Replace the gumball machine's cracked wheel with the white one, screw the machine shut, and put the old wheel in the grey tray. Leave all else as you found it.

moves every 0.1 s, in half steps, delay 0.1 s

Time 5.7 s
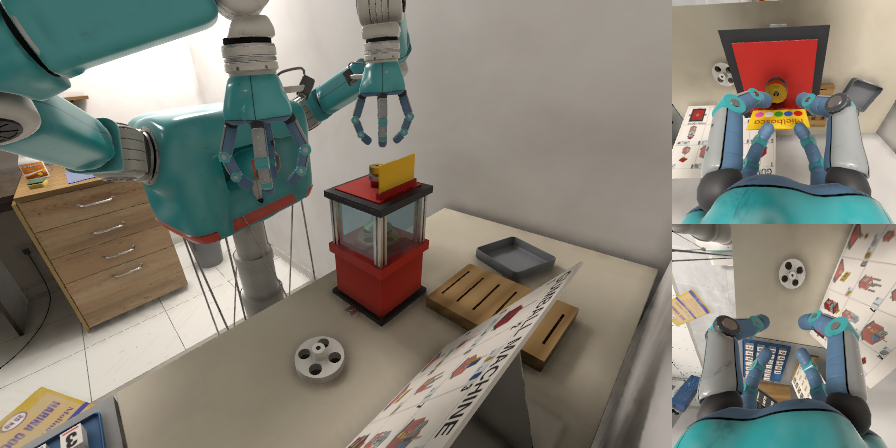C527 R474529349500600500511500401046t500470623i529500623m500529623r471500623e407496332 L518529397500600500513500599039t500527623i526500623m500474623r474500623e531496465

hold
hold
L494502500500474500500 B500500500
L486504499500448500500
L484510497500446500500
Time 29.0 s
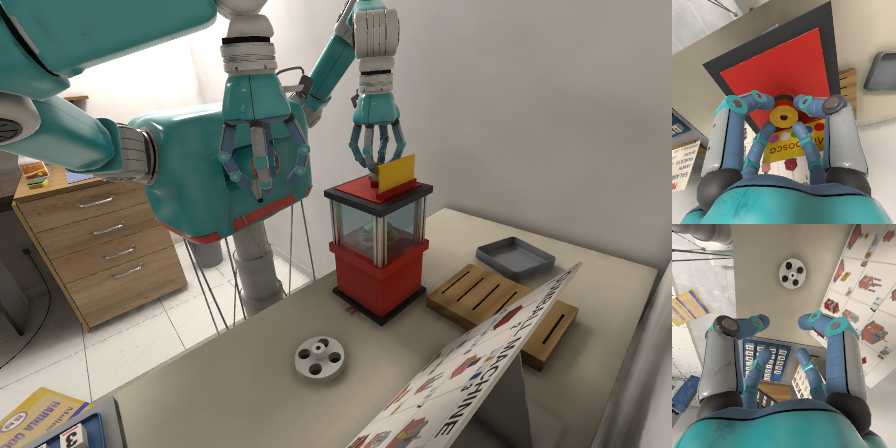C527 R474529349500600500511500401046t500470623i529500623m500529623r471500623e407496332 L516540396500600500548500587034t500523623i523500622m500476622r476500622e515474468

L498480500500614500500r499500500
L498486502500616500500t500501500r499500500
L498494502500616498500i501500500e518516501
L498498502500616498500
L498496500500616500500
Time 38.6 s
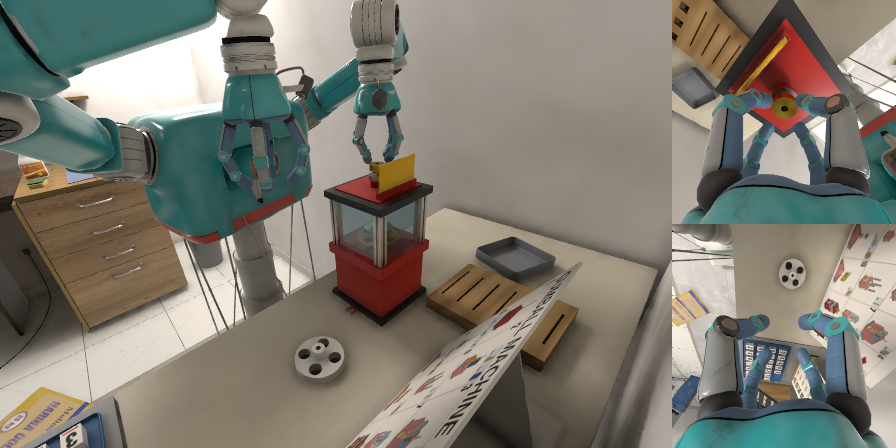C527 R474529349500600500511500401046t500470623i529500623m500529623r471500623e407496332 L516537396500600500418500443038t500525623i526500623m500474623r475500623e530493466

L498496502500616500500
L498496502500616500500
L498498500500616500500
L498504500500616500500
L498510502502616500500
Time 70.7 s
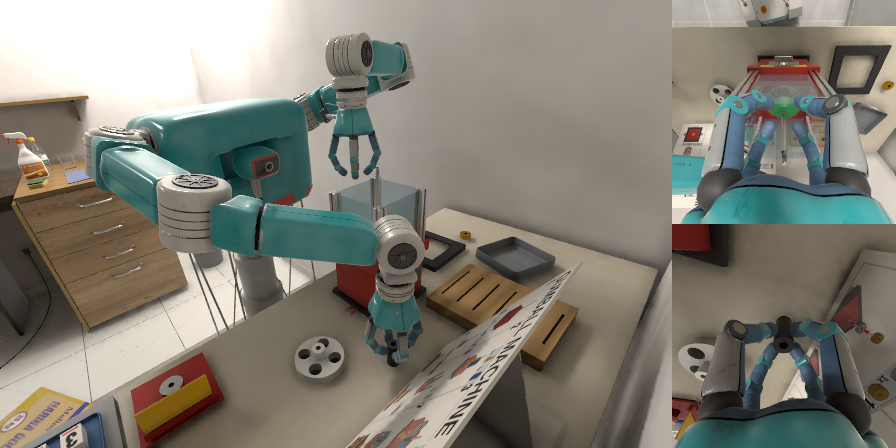C527 R516610346500600500518500402023t500480621i519500621m500516621r483500621e446540349 L506550408500600500509500600034t500524623i523500623m500476623r477500623e538501473

Ri503500501m500505501r496500501 L498540502
R498494500t500497501i504500501m500506501r495500501 L498532502
R500480500i504500501m500506501r495500501 L498516502
R500460500t500497501m500504501r496500501 L498504502
R498438502t500498501i502500501r497500501
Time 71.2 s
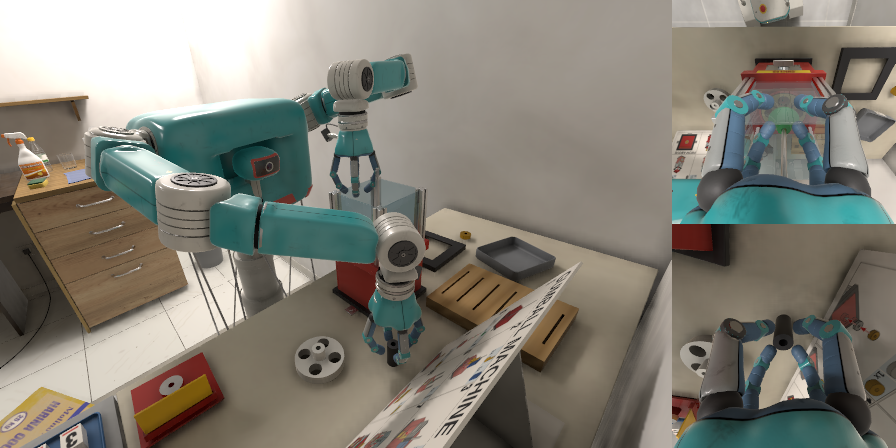C527 R517607346500600500518500402032t500477622i523500622m500523622r478500622e446539349 L506557408500600500509500600034t500524623i523500623m500476623r477500623e539505472

R498426500i502500501
R498432502m500501501
R500446502
R500468500
R498488500
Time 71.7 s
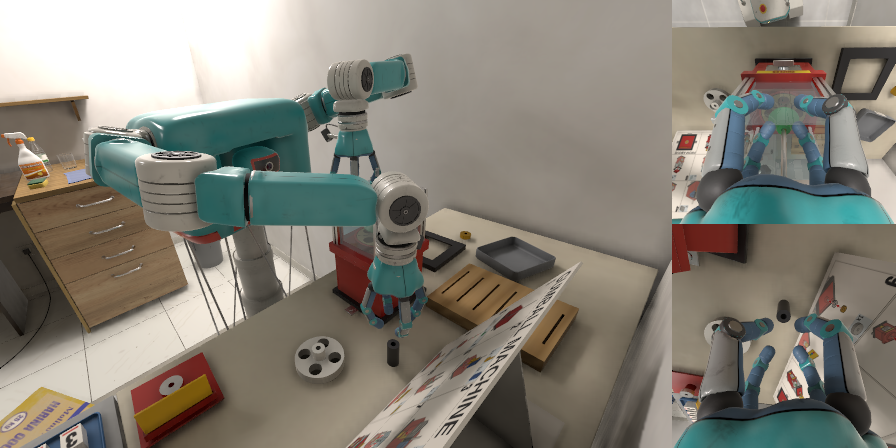C527 R517592346500600500518500402036t500476623i525500623m500525623r476500623e445530346 L506557408500600500509500600034t500524623i523500623m500476623r477500623e539505472

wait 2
Rt500496500i504500500m500504500r496500500 Lt500497500i497500500m500504500r503500500
Rt500494500i506500500m500506500r494500500 Lt500496500i496500500m500505500r504500500
Rt500494500r494500500 Lm500505500r504500500
Lt500496500i496500500m500505500r504500500
Lt500496500i496500500m500505500r504500500
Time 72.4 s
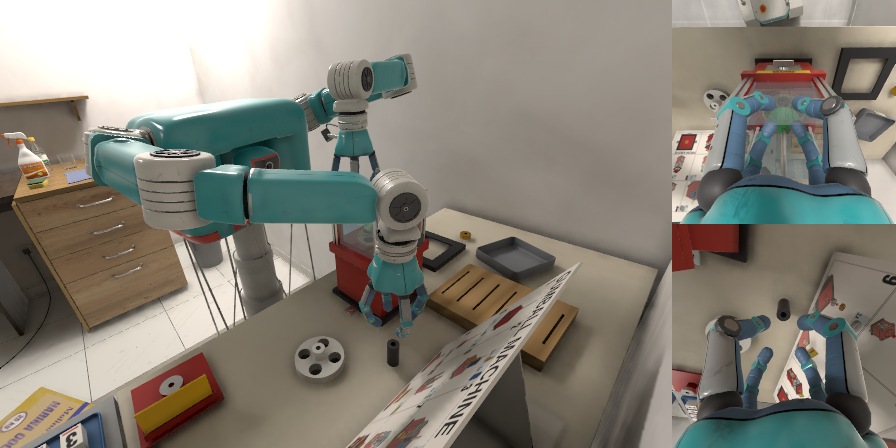C527 R516591346500600500518500402046t500470623i530500623m500530623r471500623e445529346 L506557408500600500509500600026t500520623i520500623m500481623r480500623e539505472

Lt500496500i496500500m500505500r504500500
Lt500496500i496500500m500506499r505500500
Lt500496500i496500500m500506499r505500500
Lt500496500i495500500m500505500r505500500
Lt500496500i495500500m500504500r505500500
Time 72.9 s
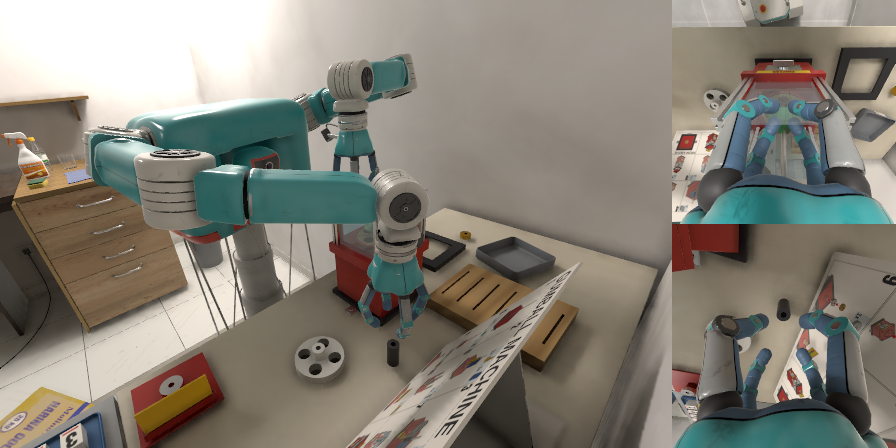C527 R516591346500600500518500402048t500469623i530500623m500531624r469500623e445529346 L506557408500600500509500600013t500514623i515500623m500488623r486500623e539505472

Lt500496500i495500500m500504500r505500500
Lt500496500i495500500m500505500r505500500
Lt500496500i495500500m500501500r505500500
Lt500497498i494500497m500506497r506500497
Lt500489493i483500489m500518488r517500489
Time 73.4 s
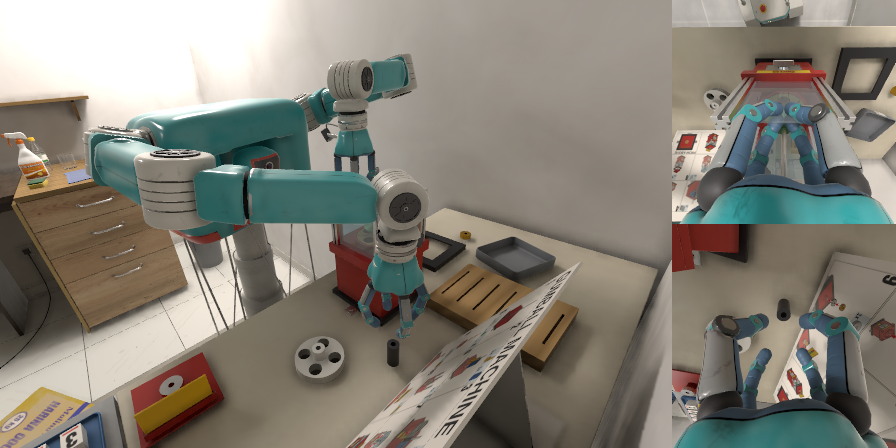C527 R516591346500600500518500402048t500469623i530500623m500531624r469500623e445529346 L506557408500600500509500600006t500510624i510500624m500491624r491500624e539505472

Lt500482487i473500479m500528478r527500478
R498492502 Lt500480486i472500477m500530476r529500476
R498470504 Li473500478m500528477r527500478
R499440508 L498494500
R501410514 L498478502t500482488
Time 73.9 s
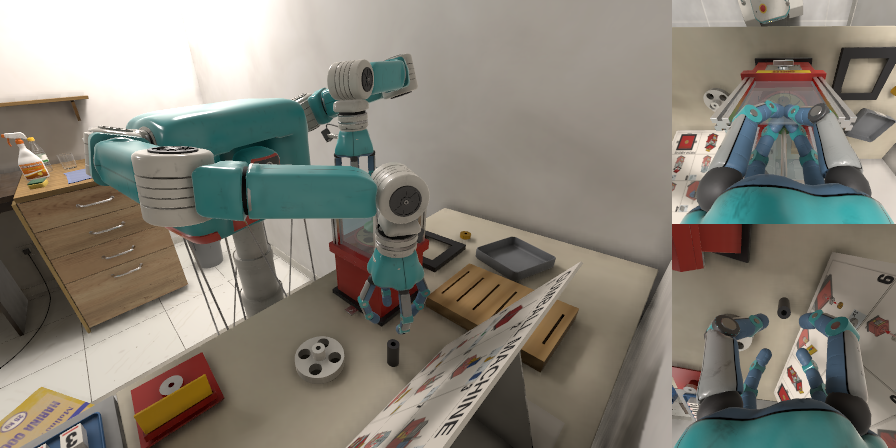C527 R516587346500600500518500402048t500469623i530500623m500531624r469500623e444528346 L506557408500600500509500600001t500508622i508500622m500493622r493500622e539505472

R499388518 L498458502r527500478
R499376520 L498434502e488464505
R499376518 L498416502e484454505
R499378518 L496408502
R499378522 L498406502500498500500
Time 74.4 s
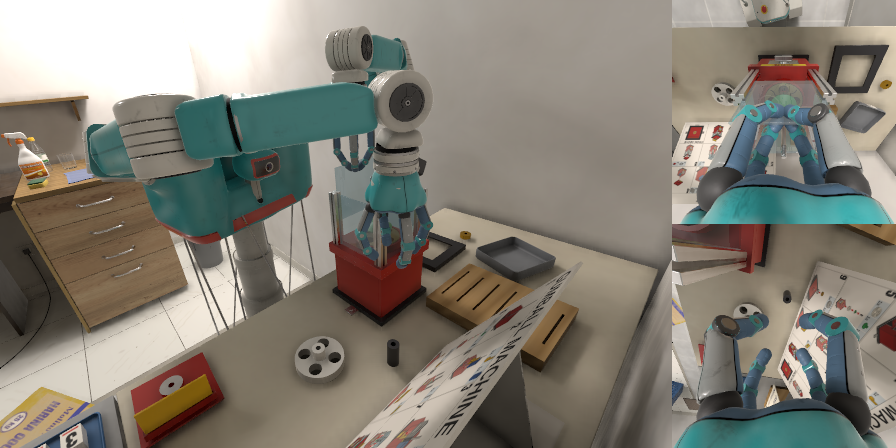C527 R517554351500600500518500402048t500469623i530500623m500531624r469500623e445510349 L506540408500600500509500600001t500508622i508500622m500493622r493500622e536496473

R500384532 L498406502
R501394540500498500500 L502410506500498500500
R499420544492488501500 L528434528500484500500
R499448544484474499500 L558462554500468500500
R501468548476456500500 L579484573500458500500e533494584
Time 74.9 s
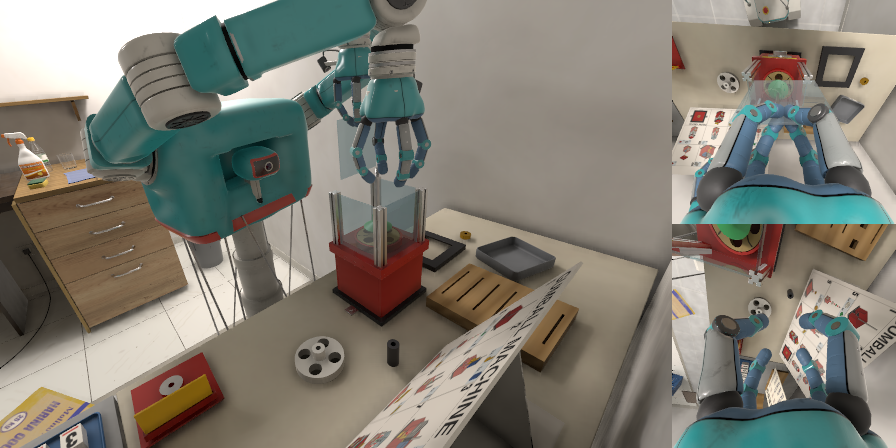C527 R516531361501600494527494404048t500469623i530500623m500531624r469500623e447497358 L512521414500600500496500600001t500508622i508500622m500493622r493500622e535488479

R501476550470446500500 L587494581500456500500e534500594
R499482554468442498500 L590498584500456500500e532508596
R498486556468440498500e493470512 L588504585502458500500e528512592
R498492560468440498500 L587510583502458500500e520514589
R498494562468440498500 L581512577500460500500
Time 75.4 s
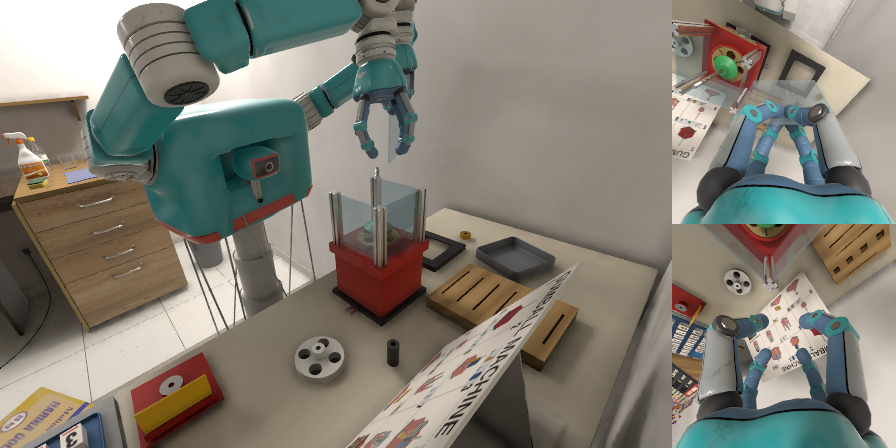C527 R517527373510595470568471432048t500469623i530500623m500531624r469500623e446492362 L534521433499600500461500592001t500508622i508500622m500493622r493500622e542489500

R498498564466440498500 L562512560500468498500
R498500564466442498500 L543508539500480498500
R498502560468442498500 L519502519500490500500
R497508552470444500500 L505498508
R498526538480462499500
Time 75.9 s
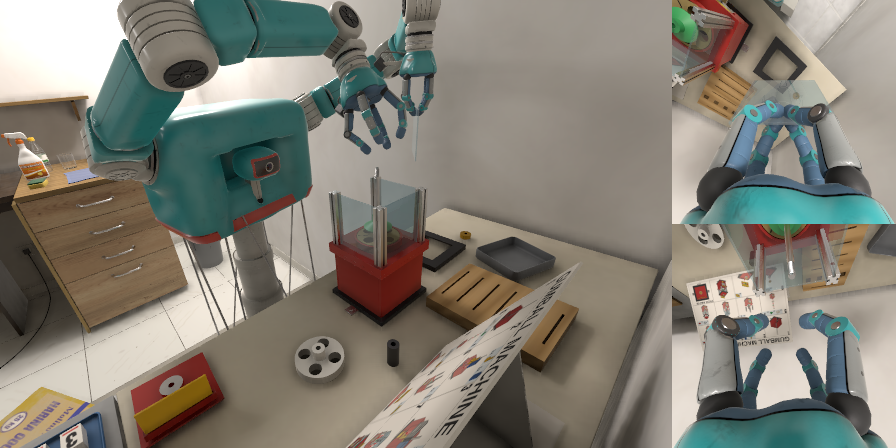C527 R518527389534582454590457489048t500469623i530500623m500531624r469500623e446487366 L546524445500600500442500582001t500508622i508500622m500493622r493500622e544493514

R498546524492484499500
R499560512498496500500
R498564504
R498566500
R496566500 L498496500
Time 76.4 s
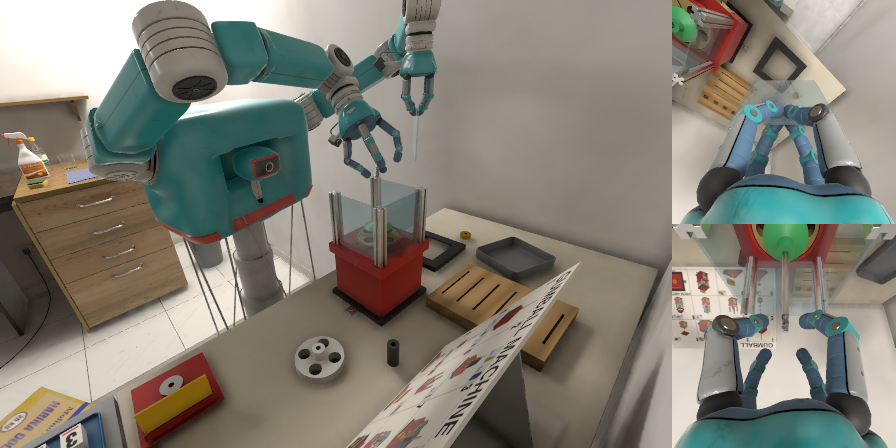C527 R518543394540579453590456503048t500469623i530500623m500531624r469500623e449492365 L546524445500600500442500582001t500508622i508500622m500493622r493500622e544493514

R498564502
R498562502
R498556502
R498546502
R498524500
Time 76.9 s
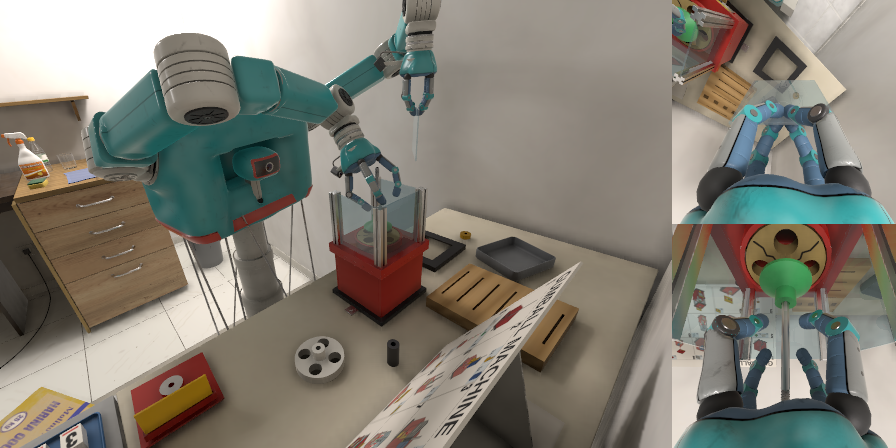C527 R518559394540579453590456503048t500469623i530500623m500531624r469500623e452499365 L547524445500600500442500582001t500508622i508500622m500493622r493500622e544493514

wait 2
R498496502 Lt500483488i473499478r527499478
Li473499478r527499478
Li473499478r527499478
Li473499478r527499478
Li473499478r527499478
Li473499478r527499478
Li473499478r527499478
R498500500 Li473498478r527499478
R500516500 Li473498478r527498478
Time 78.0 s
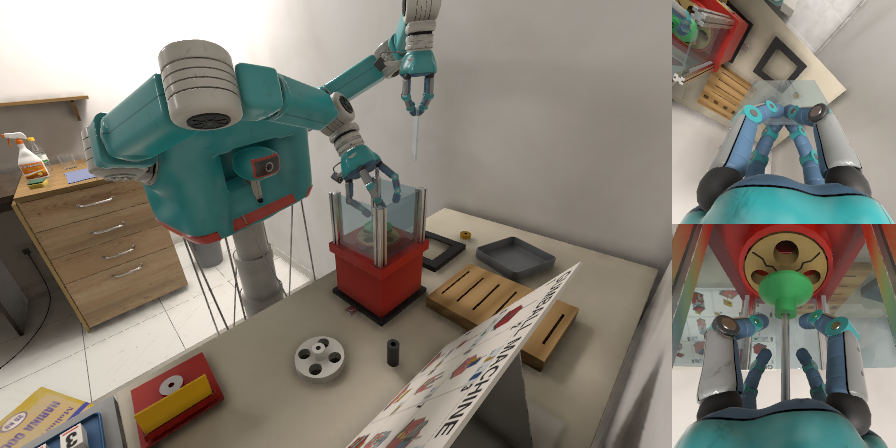C527 R518561394540579453590457503048t500469623i530500623m500531624r469500623e453501365 L546524445500600500442500582001t500508622i508500622m500493622r493500622e544493514

R500530502 Li473498478r527498478
R500522502 Li473498478r527498478
Li473498478r527498478
Li473498478r527498478
Li473498478r527498478
Rt500504500i495500500m500495500r504500500 Li473498478r527498478
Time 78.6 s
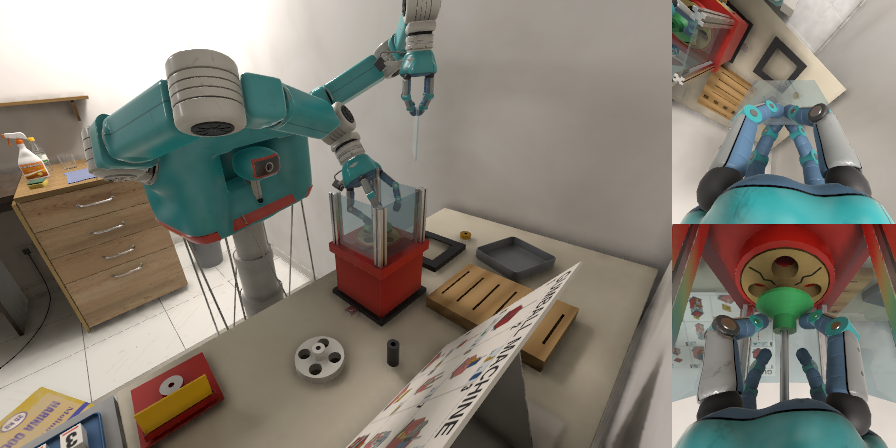C527 R518566394540579453590457503048t500469623i530500623m500531624r469500623e454503365 L546524445500600500442500582001t500508622i508500622m500493622r493500622e544493514

Rt500512500i487500500m500487500r512500500 Li473498478r527498478
Li473498478r527498478
Rt500502500i497500499m500497499r502500500 Li473498478r527498478
Rt500503497i491500495m500494496r505500497 Li473498478r527498478
Rt500508495i485500492m500490493r510500494 Li473498478r527498478
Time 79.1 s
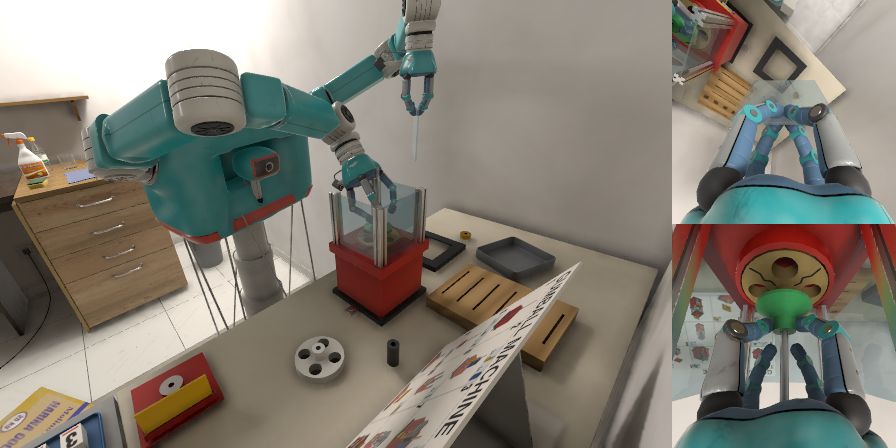C527 R518566394540579453590457503032t500476623i524500624m500520623r478500623e454503365 L546524445500600500442500582001t500508622i508500622m500493622r493500622e544493514

Rt500511495i483500492m500487493r513500493 Li473498478r527498478
Ri485500494m500490496r510500496 Li473498478r527498478
R498494500t500510496i485500494 Li473498478r527498478
R498480500 Li473498478r527498478
R498460500 Li473498478r527498478
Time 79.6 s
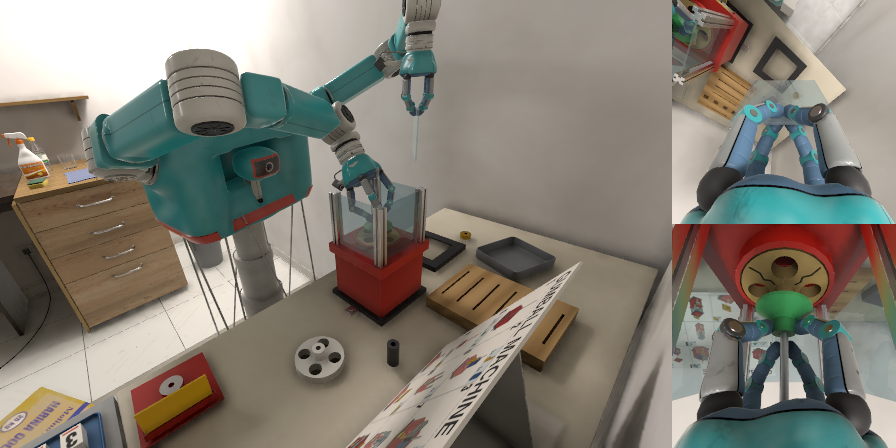C527 R518564394540579453590456503018t500477622i522500622m500508617r490500617e453503365 L547524445500600500442500582001t500508622i508500622m500493622r493500622e544493514

R498438500 Li473498478r527498478
R500420500 Li473498478r527498478
R500408500 Li473498478r527498478
R500406500 Li473498478r527498478
R500408500 Li473498478r527498478
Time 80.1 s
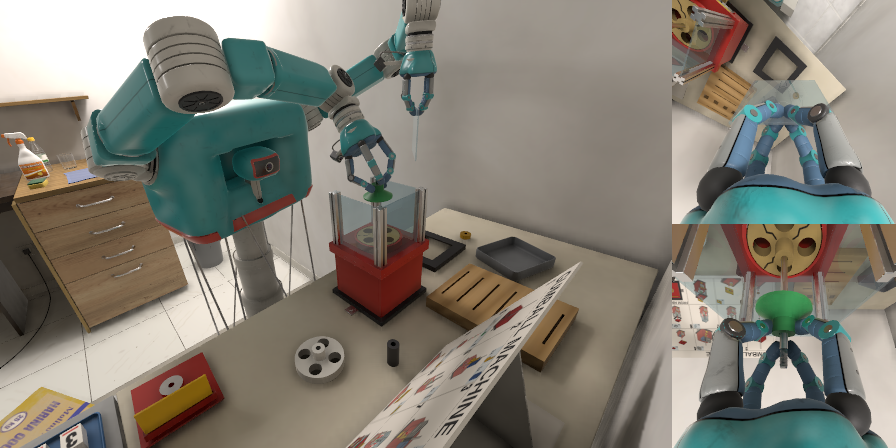C527 R518544394540579453590456503017t500477622i521500622m500508617r490500617e449492366 L546524445500600500442500582001t500508622i508500622m500493622r493500622e544493514

R496410496 Li473498478r527498478
R484424477500502500500 Li473498478r527498477
R471440454500504500500 Li473498478r527498477
R453466427500506500500 Li473498478r527498478
R442492408500508500500 Li473498478r527498478
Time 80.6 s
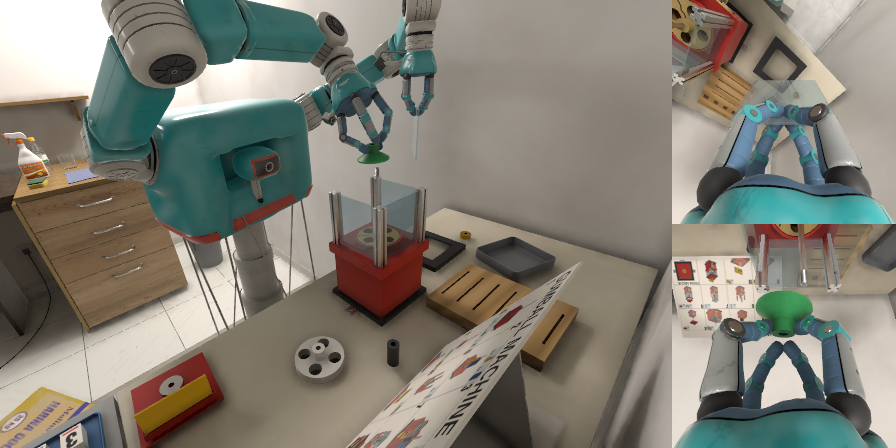C527 R512526384538579452590456501017t500477622i521500622m500508617r490500617e440485360 L547524445500600500442500582001t500508622i508500622m500493622r493500622e544493514

R437514400500510500500 Li473498478r527498478
R438528402500510500500 Li473497478r527498478
R442544410500510500500 Li473497478r527497478
R445560417500510500500i486499494 Li473497478r527497478
R451574423498510500500i486499494 Li473497478r527497478
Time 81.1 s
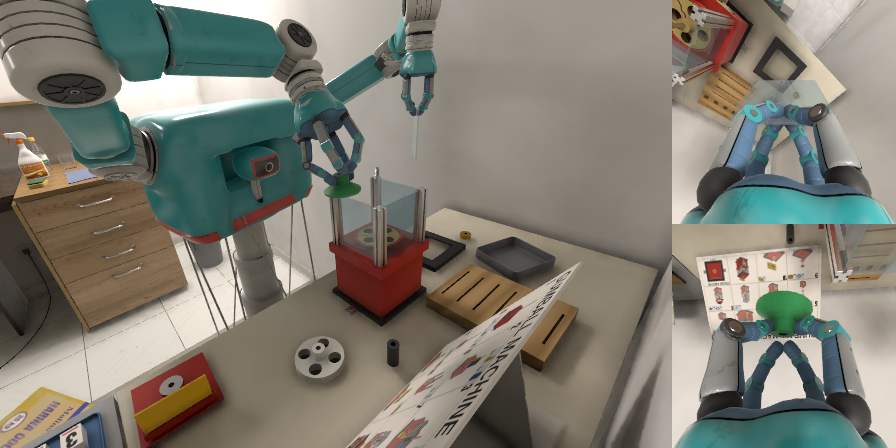C527 R497536359534579449590456493017t500477622i521500622m500508617r490500617e422490341 L546524445500600500442500582001t500508622i508500622m500493622r493500622e544493514

R455582429498510502500i486498494 Li473497478r527497478
R458588435500510502500i486498494 Li473497478r527497478
R456588437500510500500i486498494 Li473497478r527497478
R456588435500510500500i486498494 Li473497478r527497478
R458588435500510500500i486498494 Li473497478r527497478
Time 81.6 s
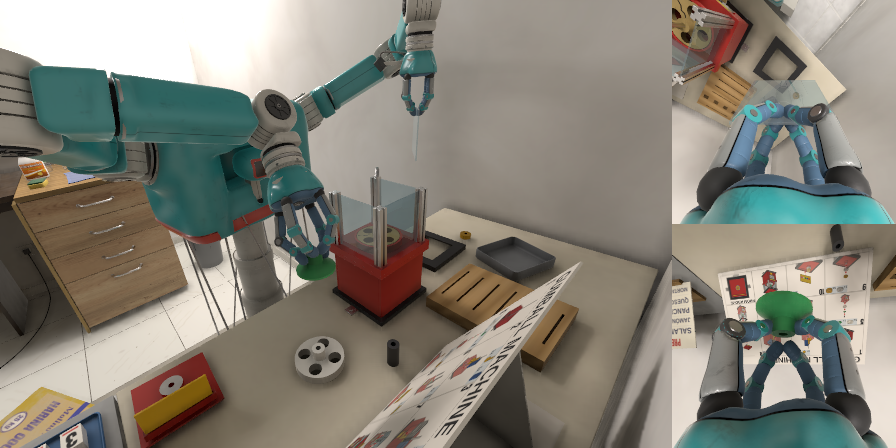C527 R485560340529579446589457484017t500477622i521500622m500508617r490500617e411503330 L546524445500600500442500582001t500508622i508500622m500493622r493500622e544493514

R458590435500510500500i486498494 Li473497478r527497478
R458590435500510500500i486498494 Li473497478r527497478
R458588435500508500500i486498494 Li473497478r527497478
R458588437500508500500i486498494e467540486 Li473497478r527497478
R458586437500510500500i486498494 Li473497478m500529477r527497478
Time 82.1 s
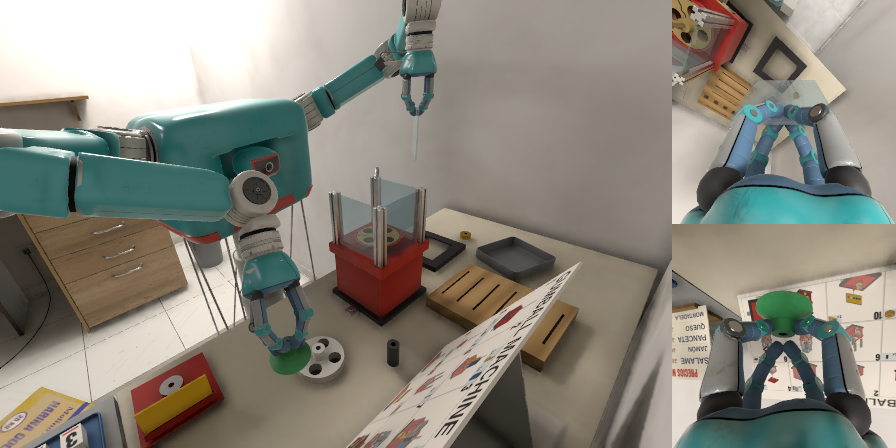C527 R475583323524579444587457477017t500477622i521500622m500508617r490500617e402513325 L546524445500600500442500582001t500508622i508500622m500493622r493500622e544493514

R460582440500510500500i486498494 Li473497478r527497478
R469574456i486497494 Li473497478r527497478
R480564473500502498500i486497494 Li473497478m500528477r527497478
R491554491i487497494 Li473497478r527497478
R498548500i487497494 Li473497478r527497478
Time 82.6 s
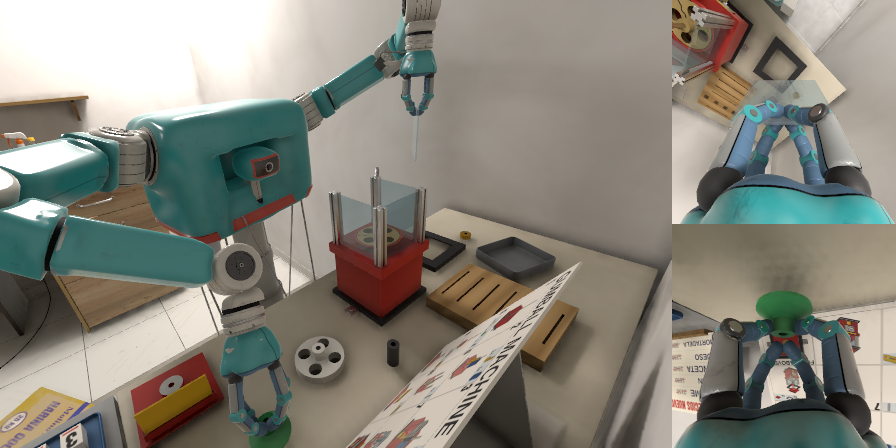C527 R468605311522579443586456472017t500477622i521500622m500508617r490500617e397526323 L546524445500600500442500582001t500508622i508500622m500493622r493500622e544493514

R500534502i487497494 Li473497478r527497478
R498518500i486497494 Li473497478r527497478
R498506502i487497494 Li473497478r527497478
Ri487497494 Li473497478r527497478
Ri486497494 Li473497478r527497478
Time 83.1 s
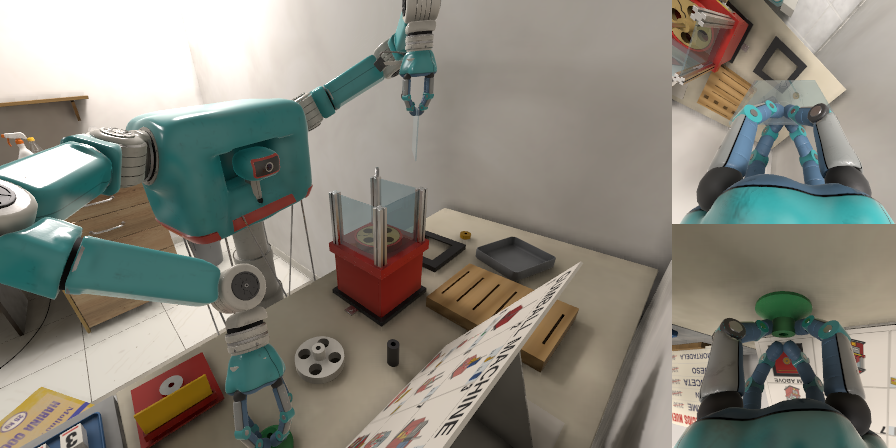C527 R468611311522579443586456472017t500477622i521500622m500508617r490500617e399529323 L546524445500600500442500582001t500508622i508500622m500493622r493500622e544493514

Ri486497494 Li473497478r527497478
Rt500506498i492497497m500502501r498500501 Li473497478r527497478
Rt500502499i497499499m500501500r499500500 Li473497478r527497478
Rt500499500i501500500 Li473497478r527497478
Rt500498500i502500500m500502500r498500500 Li473497478r527497478
Rt500497500i503500500m500503500r497500500 Lt500484489i473497478r527497478
Rt500496500i504500500m500505501r495500501 Li473497478r527497478
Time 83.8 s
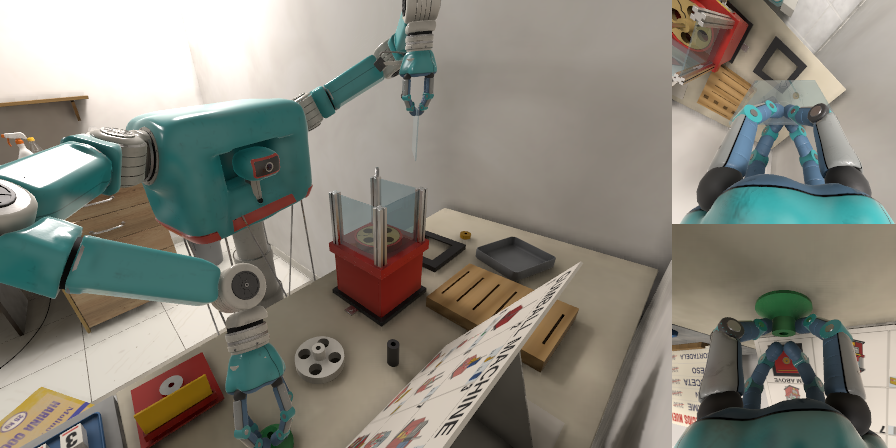C527 R468611311522579443586456472021t500475622i524500623m500509617r489500617e399529323 L546524445500600500442500582001t500508622i508500622m500493622r493500622e544493514

Rt500493501i507500500m500514504r487500504 Li473497478r527497478
Rt500494501i507500500m500516505r486500505 Li473497478r527497478
Rt500498500i507500500m500515504r487500504 Li473497478r527497478
Rt500499500i502500500m500510503r491500502 Li473497478r527497478
R500492500t500501500r494500501 Li473497478r527497478
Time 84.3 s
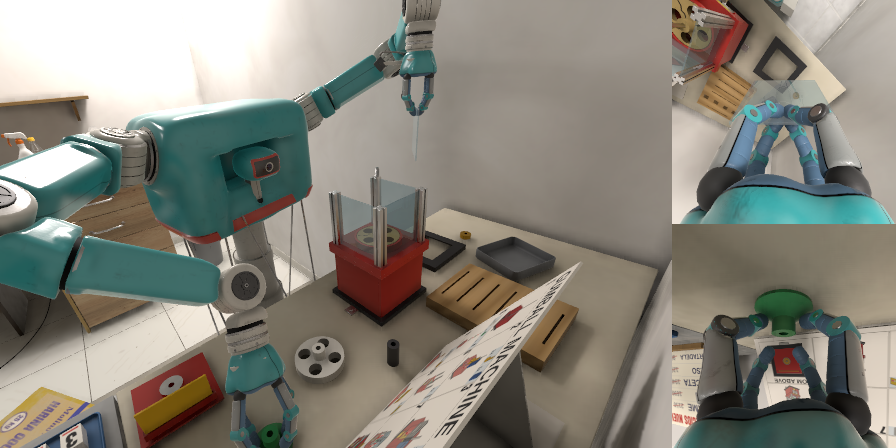C527 R468611311522579443586456472043t500469623i532500623m500526622r474500622e399529323 L546524445500600500442500582001t500508622i508500622m500493622r493500622e544493514

R500470500m500504501 Li473497478r527497478
R498444500r498500501 Li473497478r527497478
R498422502 Li473497478r527497478
R500410504 Li473497478r527497478
R513408521500498500500 Li473497478r527497478
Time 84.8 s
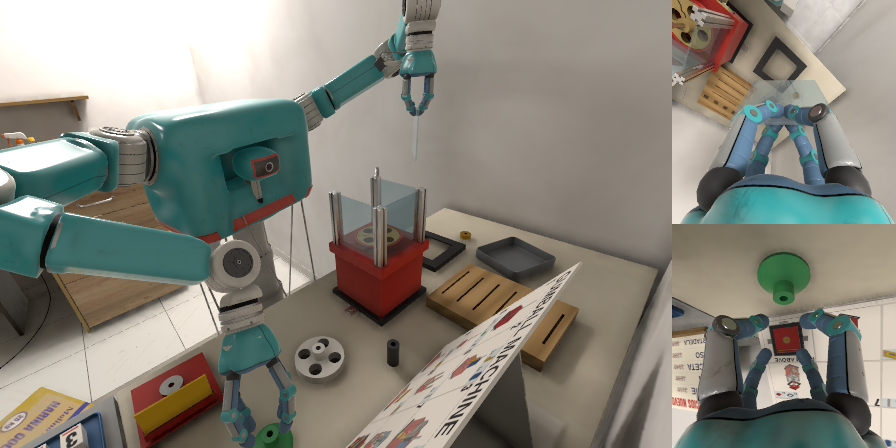C527 R468596311522579443586456472048t500470623i531500623m500530623r470500623e395520323 L546524445500600500442500582001t500508622i508500622m500493622r493500622e544493514

R525410543500496500500 Li473497478r527497478
R536410560500492500500e529450512 Li473497478r527497478
R543410571498490502500e543452515 Li473497478r527497478
R545412575498490500500e547460517 Li473497478r527497478
R545414575500490500500e545460519 Li473497478r527497478
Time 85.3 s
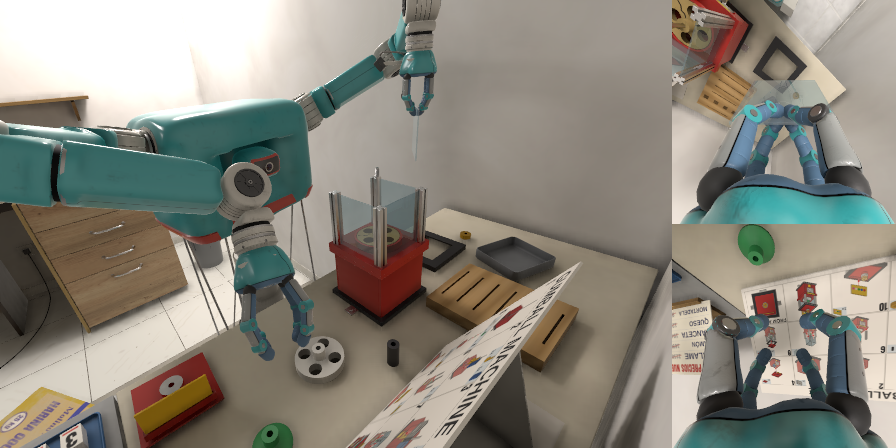C527 R478572327526579444588456479048t500470623i531500623m500531623r470500623e402508326 L546524445500600500442500582001t500508622i508500622m500493622r493500622e544493514

R545412575500490500500e550456525 Li473497478r527497478
R545412577500490500500 Li473497478r527497478
R545412575500490500500 Li473497478r527497478
R547412575500490500500 Li473496478r527496478
R547414577500490500500 Li473496478r527496478
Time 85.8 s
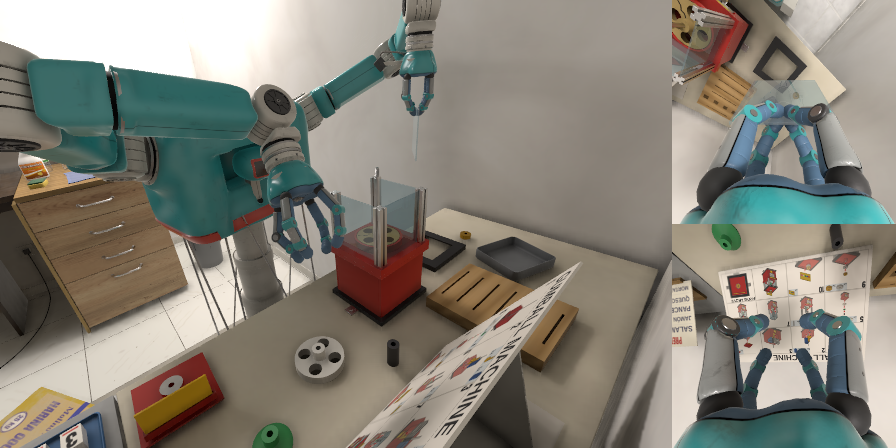C527 R490549348531579447589457487048t500470623i531500623m500531623r470500623e416496334 L546524445500600500442500582001t500508622i508500622m500493622r493500622e544493514

R547418579500490500500 Li473496478r527496478
R550428585500490500500 Li473496478r527496478
R552438591500490498500 Li473496478r527496478
R556454597500488498500 Li473496478r527496478
R561470600500488500500 Li473496477r527496477
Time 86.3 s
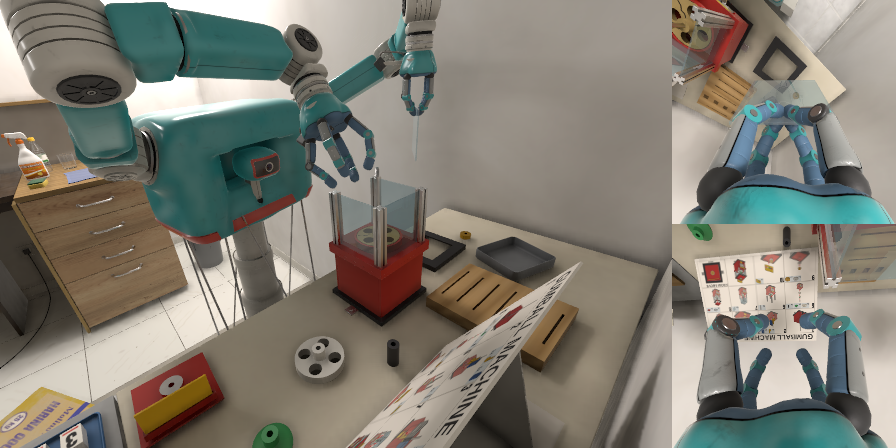C527 R503533369536579449590456495048t500470623i531500623m500531623r470500623e428489346 L546524445500600500442500582001t500508622i508500622m500493622r493500622e544493514

R561484602500490500500 Li473496477r527496477
R559498600500490500500 Li473496478r527496478
R543528575500492498500 Li473496478r527496478
R525558546 Li473496478r527496478
R509578519 Li473496478r527496478
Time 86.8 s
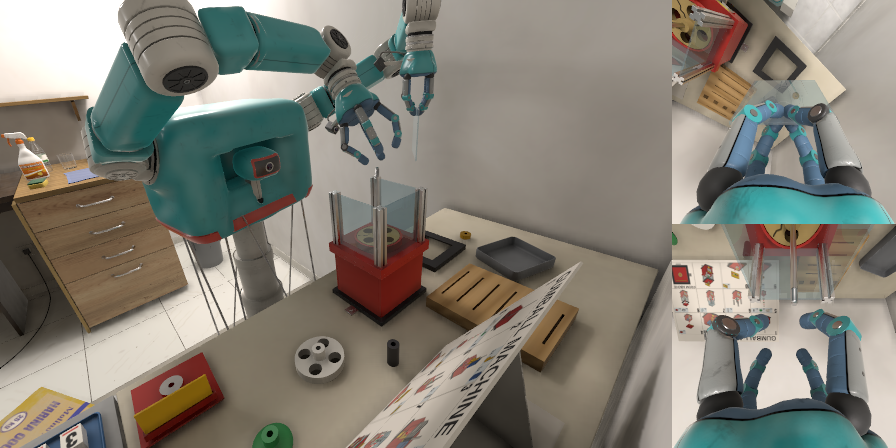C527 R518537393539579452590457503048t500470623i531500623m500531623r470500623e448490365 L546524445500600500442500582001t500508622i508500622m500493622r493500622e544493514

R502586506500498500500 Li473496478r527496478
R498588500 Li473496478r527496478
R496588502 Li473496478r527496478
R496588502 Li473496478r527496478
R498586502 Li473496478r527496478
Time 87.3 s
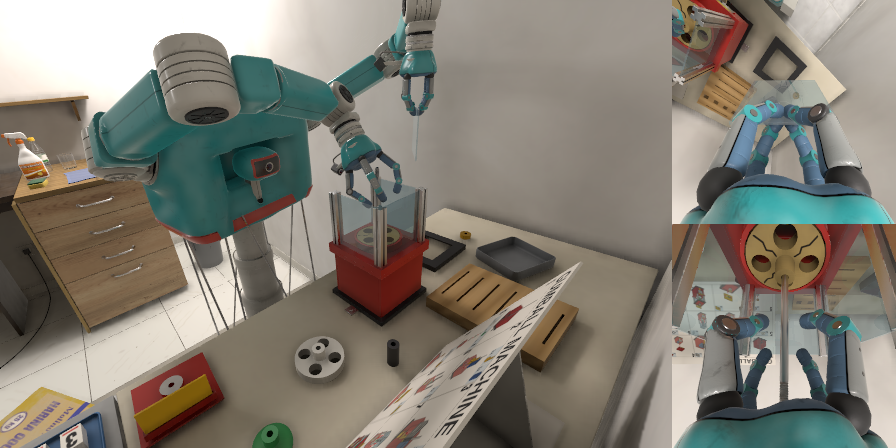C527 R518558394540579453590457503048t500470623i531500623m500531623r470500623e452499365 L546524445500600500442500582001t500508622i508500622m500493622r493500622e544493514

R498570500 Li473496478r527496478
R498552502 Li473496478r527496478
R498526500 Li473496478r527496478
Li473496478r527496478
Li473496478r527496478
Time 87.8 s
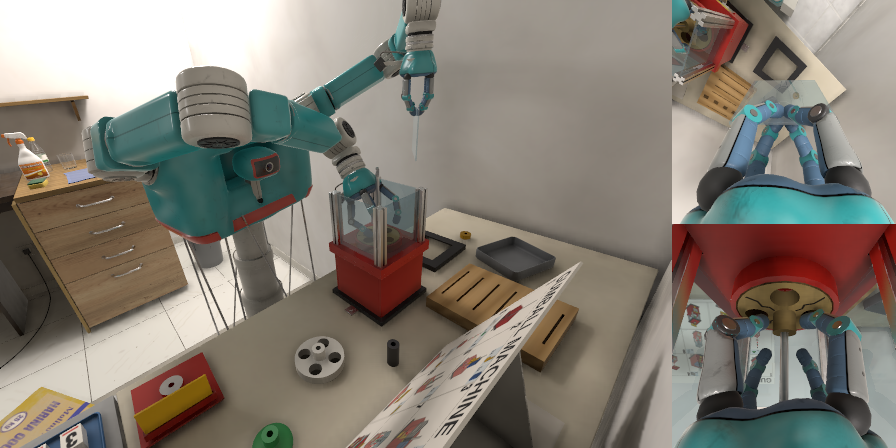C527 R518573394540579453590457503048t500470623i531500623m500531623r470500623e455508365 L546524445500600500442500582001t500508622i508500622m500493622r493500622e544493514

R498496502 Li473496478r527496478
Li473496478r527496478
Li473496478r527496478
Rt500508500i493500500m500492500r508500500 Li473496478r527496478
Rt500511500i489500500m500489500r512500500 Li473496478r527496478
Rt500511500i489500500m500489500r512500500 Li473496478r527496478
Rt500502500i496500500m500495500r506500500 Li473496478r527496478
Rt500498500i502500500m500495500r504500500 Li473496478r527496478
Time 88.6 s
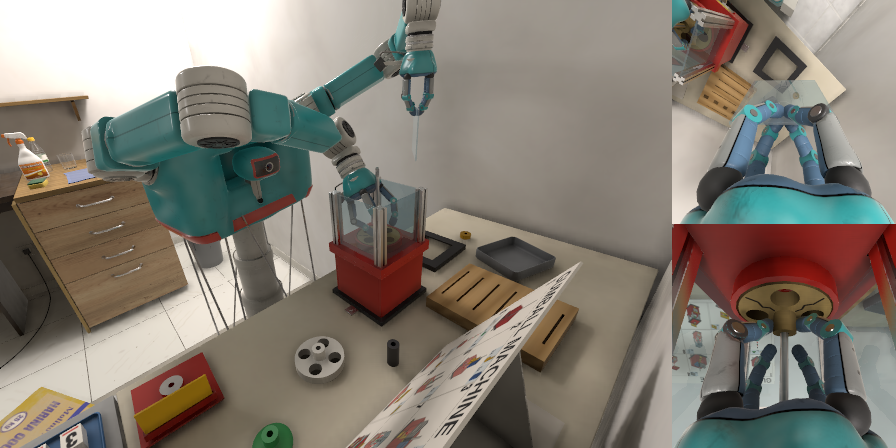C527 R518573394540579453590457503031t500477624i525500624m500521623r480500623e455508365 L546524445500600500442500582001t500508622i508500622m500493622r493500622e544493514

Rt500506498i492500497m500495498r505500497 Li473496478r527496478
Rt500511496i486500494m500489495r511500494 Li473496478r527496478
Rt500515494i481500492m500486492r515500492 Li473496478r527496478
Rt500513494m500489494r511500494 Li472496478r527496478
Rm500494497r506500497 Lt500485490i472496478r527496478
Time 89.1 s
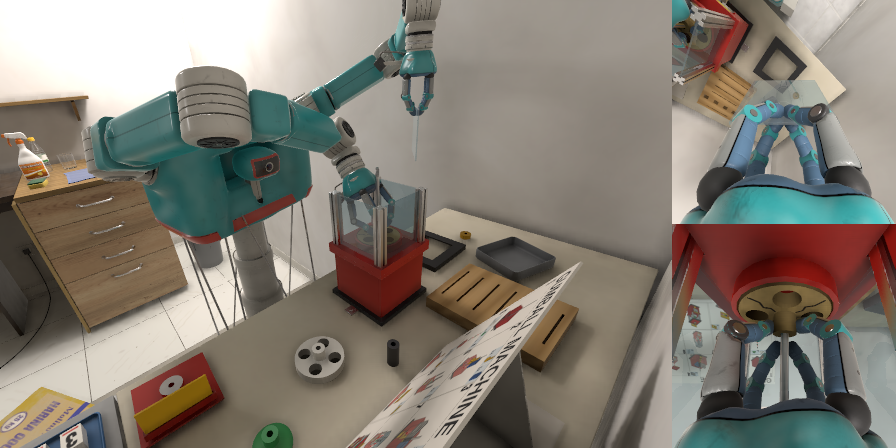C527 R518573394540579453590457503017t500479623i523500623m500509618r492500618e455508365 L546524445500600500442500582001t500508622i508500622m500493622r493500622e544493514

R498488500t500511495m500498499r502500499 Li473496478r527496478
R498470500 Li472496478r527496478
R500448500 Li472496478r527496478
R500426500 Li472496478r527496478
R500412500 Li472496477m500529476r527496477
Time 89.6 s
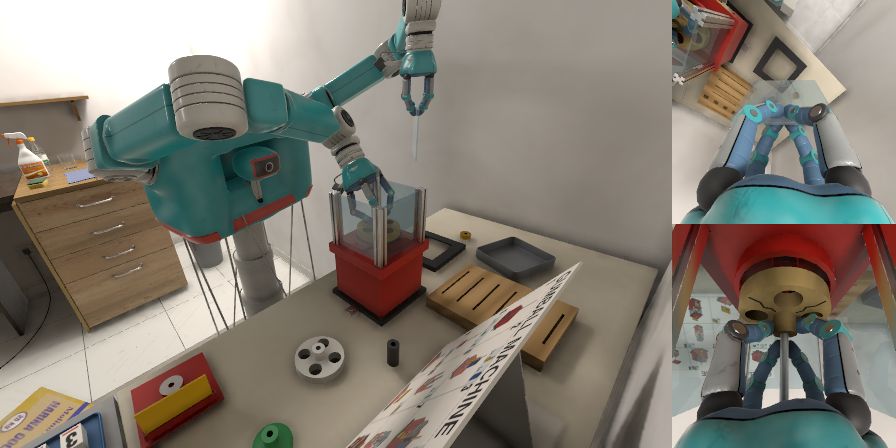C527 R518566394540579453590457503015t500480623i523500623m500508617r493500617e454505365 L546524445500600500442500582001t500508622i508500622m500493622r493500622e544493514

R500406500 Li472496477r527496477
R500404500 Li472496478r527496478
R500404500 Li472496477r527496478
R500406500 Li472496477r527496478
R500406500 Li472496477r527496478
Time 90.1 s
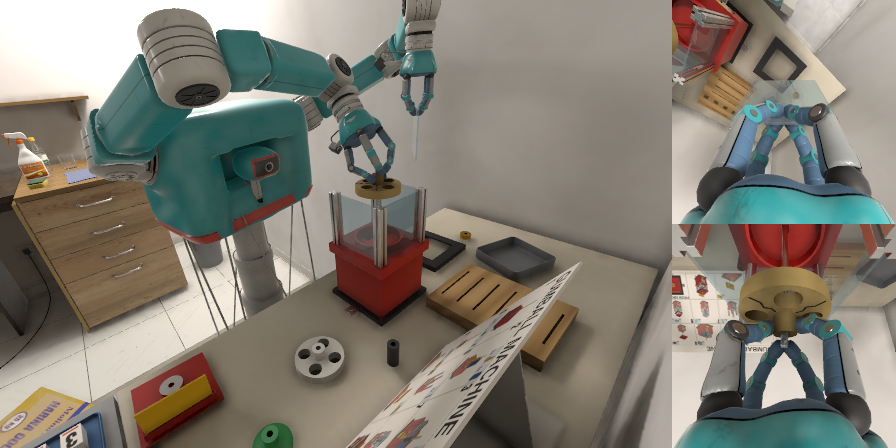C527 R518541394540579453590457504015t500480623i523500623m500508617r493500617e449493365 L546524445500600500442500582001t500508622i508500622m500493622r493500622e544493514

R484416493500502500500 Li472496477r527496478
R453436483500504500500 Li472496477r527496478
R422458473500508500500 Li472496477r527496478
R398480464500510500500 Li472496477r527496478
R387500461500512500500 Li472496477r527496478
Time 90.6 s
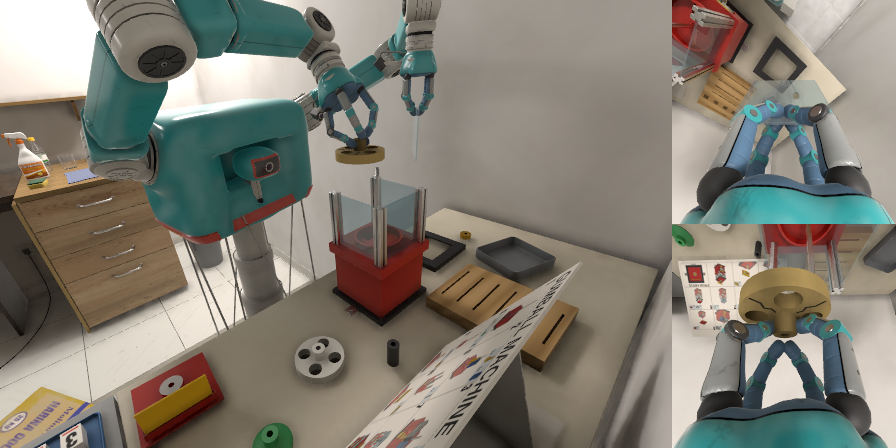C527 R503525388538579451590456499015t500480623i523500623m500508617r493500617e437482359 L546524445500600500442500582001t500508622i508500622m500493622r493500622e544493514

R387514461500512500500 Li472496477r527496478
R398538464500514500500e443500452 Li472496477r527496478
R412568472500514502500 Li472496477r527496478
R435592480500514502500 Li472496477r527496478
R459606489500512500500 Li472496477r527496478
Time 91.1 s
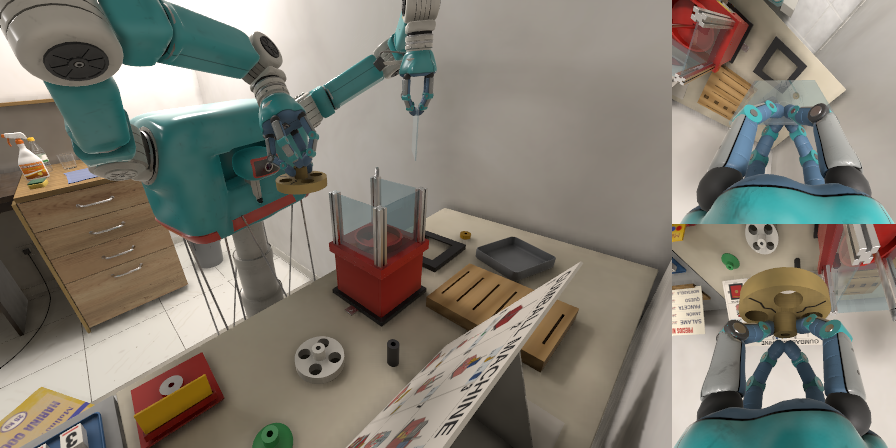C527 R478539379532579447589456488015t500480623i523500623m500508617r493500617e425484346 L546524445500600500442500582001t500508622i508500622m500493622r493500622e544493514

R476614494500512500500 Li472496477r527496478
R482618495500512502500 Li472496477r527496478
R482618497500510500500 Li472496477r527496478
R482618497500510500500 Li472496477r527496478
R482618497500510500500 Li472496477r527496478
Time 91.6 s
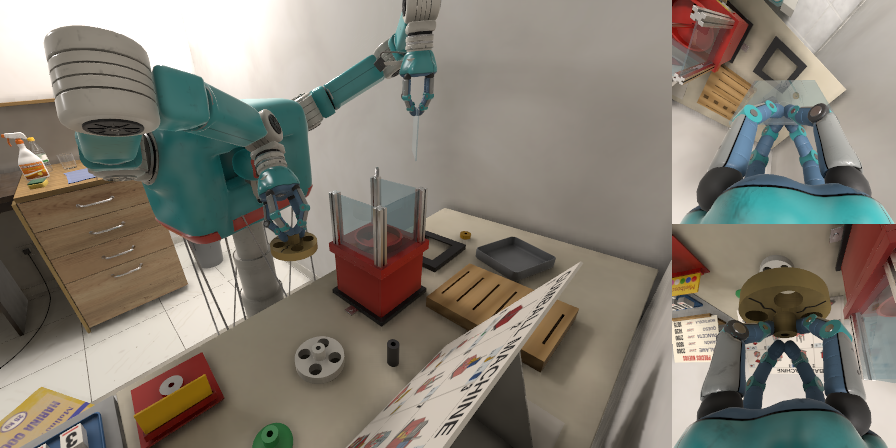C527 R473571377526579444587456479015t500480623i523500623m500508617r493500617e436503344 L546524445500600500442500582001t500508622i508500622m500493622r493500622e544493514

R482618495500510500500 Li472496477r527496478
R484606497502510500500 Li472496477r527496478
R488590499502508500500 Li472496477r527496478
R490574499500504500500 Li472496477r527496478
R494562500 Li472496477r527496478
